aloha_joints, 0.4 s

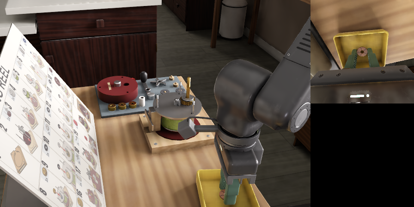R joints -48 51 89 -1 40 34, 440 326 30, 0 -1 -100, 26 -97 1, 27. Torso joints 471. Camera 480 811 515, 17 -83 -53, -98 -21 1
[-0.841, 0.886, 1.557, -0.009, 0.700, 0.586, 0.25, 0.471]

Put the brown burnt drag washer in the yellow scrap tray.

[-0.840, 0.913, 1.557, -0.010, 0.671, 0.586, 0.21, 0.471]
